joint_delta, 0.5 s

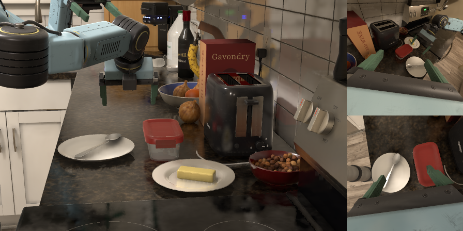R joints 79 48 -81 103 -78 65 -39, 451 -118 1025, 1 54 -84, 100 -1 0, 110. L joints 38 42 -6 139 -102 83 12, 390 149 1208, 53 -71 -46, -79 -61 2, 110. Torso joints 337. Camera 403 -1311 1329, 13 95 -28, 99 -13 0

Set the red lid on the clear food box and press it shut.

done
